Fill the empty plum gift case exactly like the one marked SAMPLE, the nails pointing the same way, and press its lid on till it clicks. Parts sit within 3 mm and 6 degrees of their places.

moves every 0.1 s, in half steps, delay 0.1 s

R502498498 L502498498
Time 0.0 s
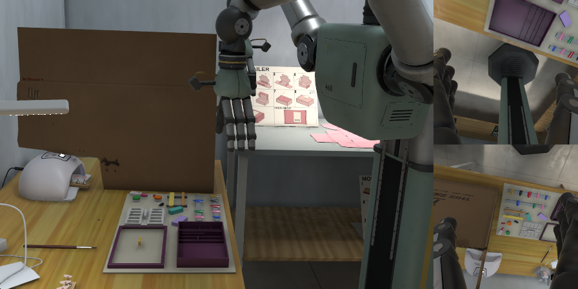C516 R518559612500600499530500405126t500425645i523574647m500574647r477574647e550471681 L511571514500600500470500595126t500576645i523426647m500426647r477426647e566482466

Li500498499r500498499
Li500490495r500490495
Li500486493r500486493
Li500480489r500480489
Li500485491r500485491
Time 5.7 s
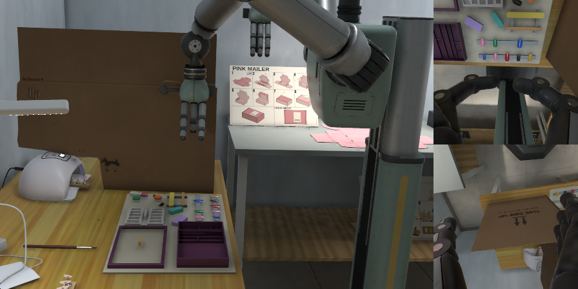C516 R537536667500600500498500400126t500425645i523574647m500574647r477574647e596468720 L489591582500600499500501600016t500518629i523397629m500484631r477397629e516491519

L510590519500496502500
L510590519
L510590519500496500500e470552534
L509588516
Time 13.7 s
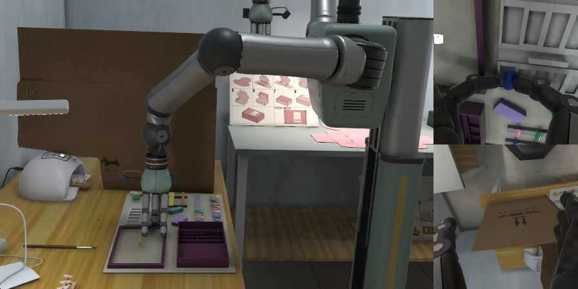C516 R537536667500600500498500400126t500425645i523574647m500574647r477574647e596468720 L466641553499600491494508599014t500518628i523409638m500486631r477409638e506526513

L500492498
L500482498
L502476500t500499501i500498499m500499500r500498499
L504474501t500498501i500493495r500494495
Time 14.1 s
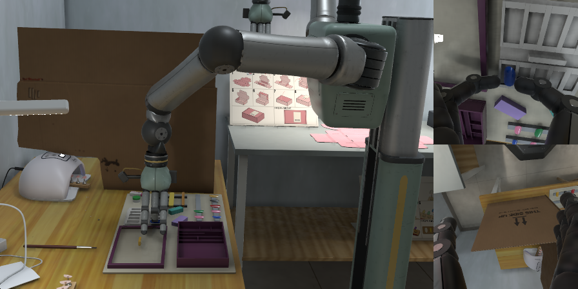C516 R537536667500600500498500400126t500425645i523574647m500574647r477574647e596468720 L465638553499600492494508599016t500519629i523409638m500486631r477408638e507524513

L502482498i500491493r500492494
Lt500498500i500492494r500492494
Li500494495r500494495
L502500500r500497497
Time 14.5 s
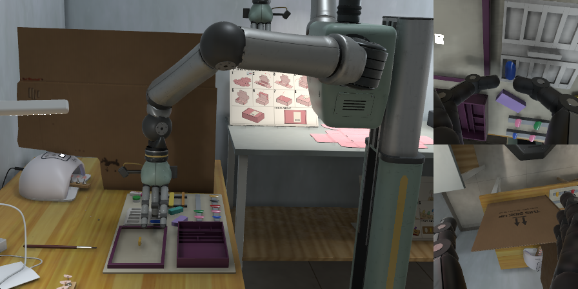C516 R537536667500600500498500400126t500425645i523574647m500574647r477574647e596468720 L465636553499600492494508599014t500517629i523399631m500485631r477399631e507523512

L502500500502502500500t500501500m500499500
L500506502506502501500i500499499r500498499
L500512502510502500500i500499499
L500510502
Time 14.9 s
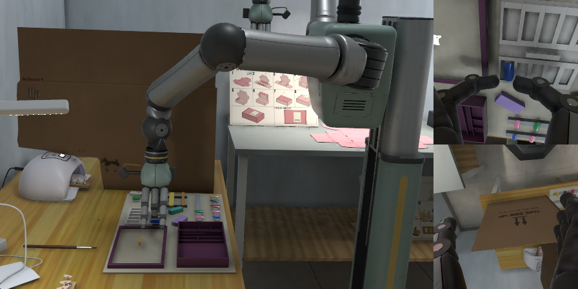C516 R537536667500600500498500400126t500425645i523574647m500574647r477574647e596468720 L465637553499600495495504600016t500518629i523399630m500484631r477397629e507524510

L500502500i500498498
Lt500499500
hold
hold
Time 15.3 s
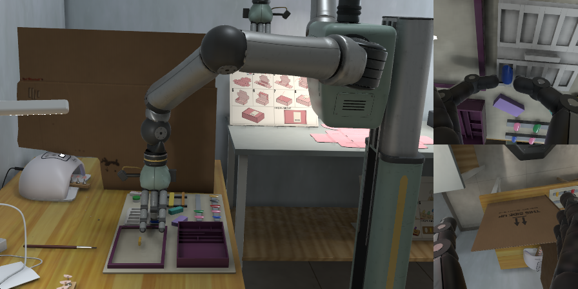C516 R537536667500600500498500400126t500425645i523574647m500574647r477574647e596468720 L465638553499600496495504600016t500518629i523399631m500484631r477397629e508524510

L502506498
L504514499500498500500
L504514499
L502508498
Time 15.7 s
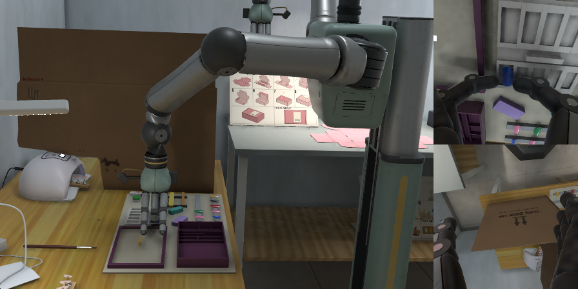C516 R537536667500600500498500400126t500425645i523574647m500574647r477574647e596468720 L465640553499600496494504600015t500517629i523399631m500484631r477397629e507526510

L500502498
L501500496
L501498494
L501498494
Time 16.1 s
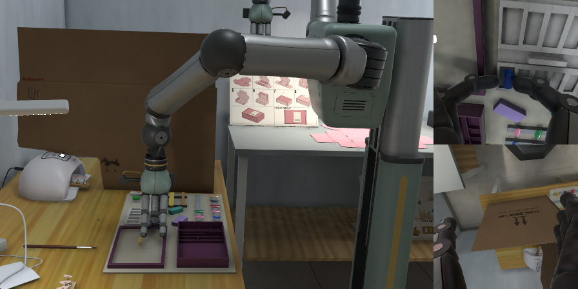C516 R537536667500600500498500400126t500425645i523574647m500574647r477574647e596468720 L465641553499600496494504600015t500517629i523399631m500484631r477397629e507526510

L501498496
Lt500501500
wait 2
L502492498
L502482498
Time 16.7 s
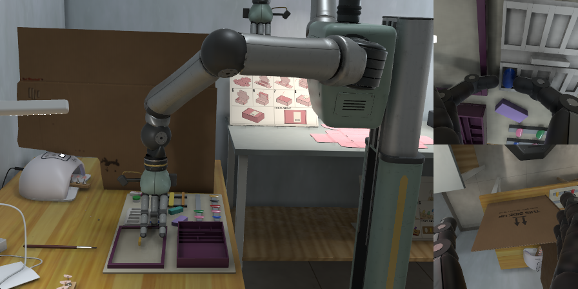C516 R537536667500600500498500400126t500425645i523574647m500574647r477574647e596468720 L465641552499600496494504600016t500518629i523399631m500484631r477397629e508526510

L502476500
L502478500
L502486498
hold
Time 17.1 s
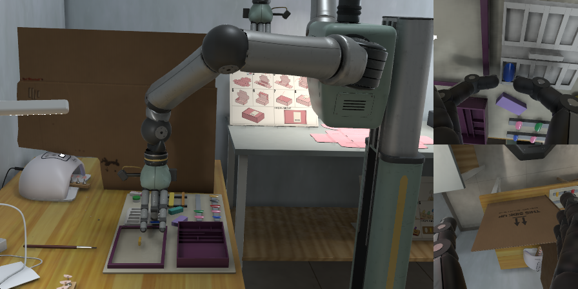C516 R537536667500600500498500400126t500425645i523574647m500574647r477574647e596468720 L465636552499600496494504600016t500518629i523399631m500484631r477397629e508523509

hold
hold
L504498509500488500500t500499500
L508498520500472500500
L509498533500456500500
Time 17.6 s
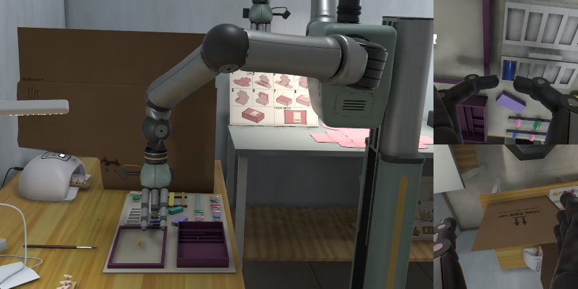C516 R537536667500600500498500400126t500425645i523574647m500574647r477574647e596468720 L466636553499600496488504599016t500518629i523399631m500484631r477397629e508524510

L511498543498442500500
L513498552498432500500
L514496555498426500500
L516498555498426498500
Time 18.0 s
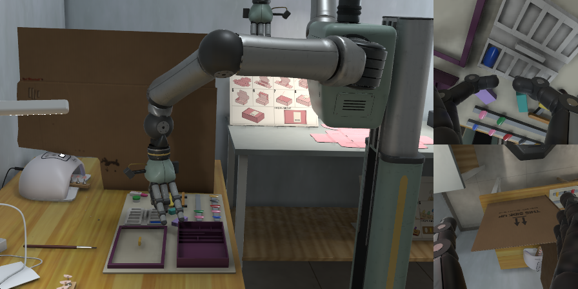C516 R537536667500600500498500400126t500425645i523574647m500574647r477574647e596468720 L468636563502600496446504584015t500517629i523399631m500484631r477397629e505529515

L516498555498424498500
L516496555498424498500e490518537
Re496498501 L514496555500426498500e490506537
L513498550500430498500e491498533
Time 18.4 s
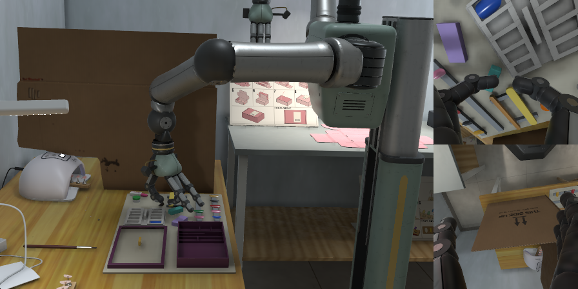C516 R537536667500600500498500400126t500425645i523574647m500574647r477574647e596468720 L471635576506600498409506541015t500517629i523399631m500484631r477397629e503532523

L513498544500438498500
L510496535500450498500
L507498524500464500500
L506500510500482500500
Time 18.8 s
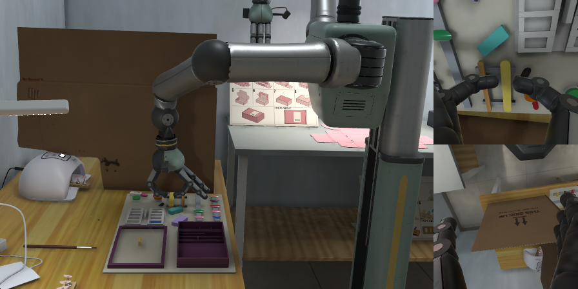C516 R537536667500600500498500400126t500425645i523574647m500574647r477574647e596468720 L473635585508600501400508499015t500517629i523399631m500484631r477397629e502534527

L503498503
hold
hold
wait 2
L501498496
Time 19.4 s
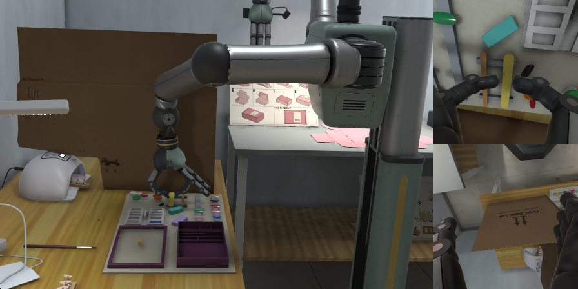C516 R537536667500600500498500400126t500425645i523574647m500574647r477574647e596468720 L473635586508600501400508495015t500517629i523399631m500484631r477397629e502534527

hold
hold
hold
L502508500
L503518503
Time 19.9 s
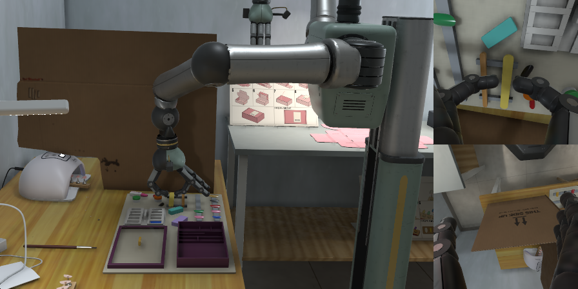C516 R537536667500600500498500400126t500425645i523574647m500574647r477574647e596468720 L473635586508600501400508495015t500517629i523399631m500484631r477397629e502534527

L504522501
L502520498
L502516498
L500510500500500500500
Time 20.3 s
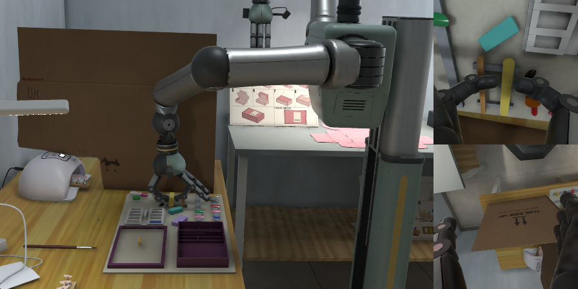C516 R537536667500600500498500400126t500425645i523574647m500574647r477574647e596468720 L473640586508600501400508495015t500517629i523399631m500484631r477397629e502537528

hold
L502500498
Lt500499500i500498498m500502499
Lt500496500m500506499
Lm500505500
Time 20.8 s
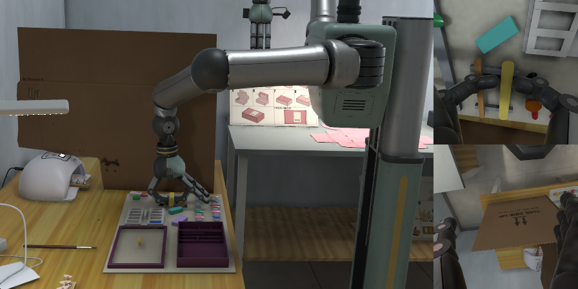C516 R537536667500600500498500400126t500425645i523574647m500574647r477574647e596468720 L473641586508600501400508495014t500517629i523399631m500485631r477397629e502538528

Lt500496500i500498498m500505500
Lt500501500m500501499
Lt500500499i500501500m500503498r500503503
Li500502502r500505504
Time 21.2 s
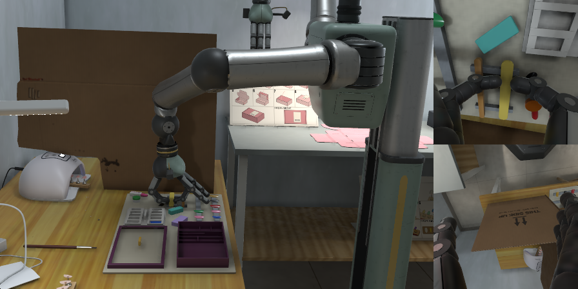C516 R537536667500600500498500400126t500425645i523574647m500574647r477574647e596468720 L473641586508600501400508495009t500515629i523400632m500488630r477398629e502538528

Lt500498499i500502502m500503499r500505505
Li500501501
Lr500505504
hold
L502498498
